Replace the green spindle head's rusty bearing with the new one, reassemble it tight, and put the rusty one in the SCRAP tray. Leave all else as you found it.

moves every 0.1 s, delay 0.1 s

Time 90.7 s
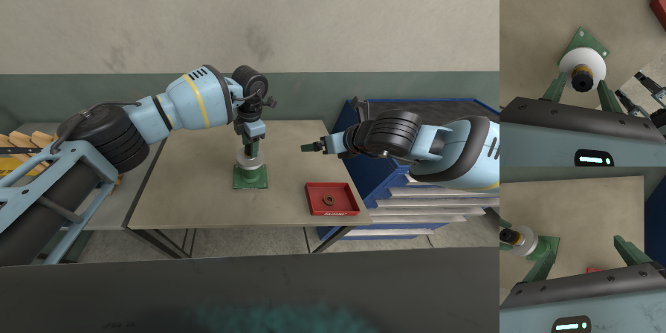C550 R556589348478572566595500532110e634556270 L502600352500600500560500420058e440548306 E498550

L500500500500442500500
L500500500500441500500
L500500500500442500500
L500500500500442500500e501506499
L500500500499441500500
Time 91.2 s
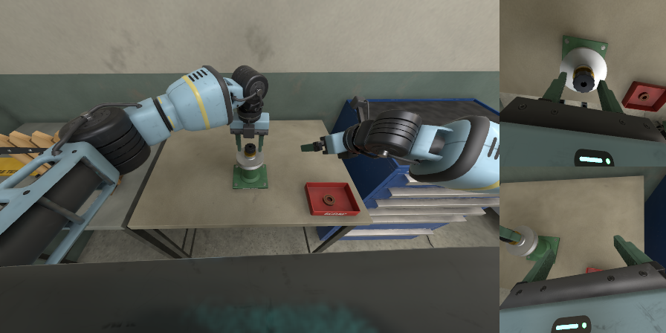C550 R556589348478572566595500532110e634556270 L502600352500600500599500516058e440550306 E498550

L500500500499442499500
L500500500500442500500
L500500500500442500500
L500500499500441500500
L500500500499451500466
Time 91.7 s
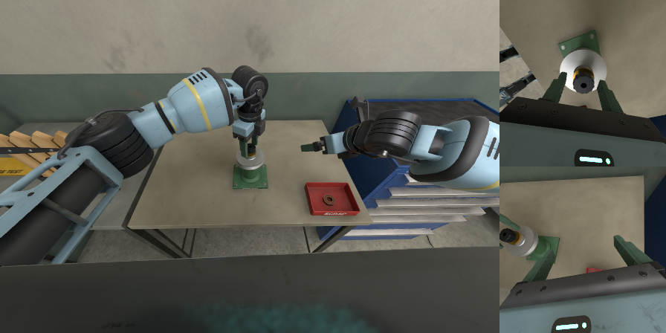C550 R556590348478572566595500532110e634556270 L502600352500600500531500595058e440552305 E498550

L500500500500473500500
L500500500500492500500
hold
hold
hold
